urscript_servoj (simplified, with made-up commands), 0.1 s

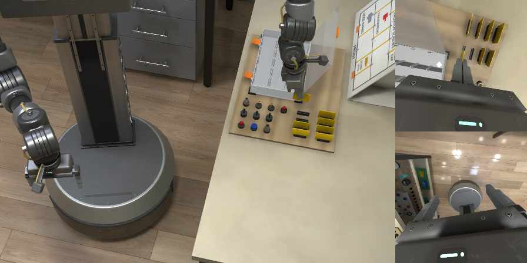R joints 25 -10 -26 87 7 -114 21, 519 -53 156, 0 0 -100, 0 -100 0, 110. L joints 25 93 -86 100 -25 -22 -15, 213 685 102, 8 26 -96, 95 -30 0, 1. Torso joints 888. Base. Camera 1341 257 1554, -57 5 -82, 8 100 1
right: servoj([0.4409, -0.1691, -0.4453, 1.5122, 0.1155, -1.9834, 0.3663])
right: rq_move(0)
left: servoj([0.4392, 1.6202, -1.5003, 1.7532, -0.4432, -0.3839, -0.2533])
left: rq_move(254)
set_torso([0.888])
set_base([0.000, 0.000, 0.0000])

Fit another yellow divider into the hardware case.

right: servoj([0.4403, -0.1689, -0.4458, 1.5142, 0.1155, -1.9842, 0.3667])
left: servoj([0.3897, 1.6570, -1.5519, 1.8280, -0.3440, -0.4227, -0.2539])
left: rq_move(255)
set_base([0.000, 0.000, -0.0004])
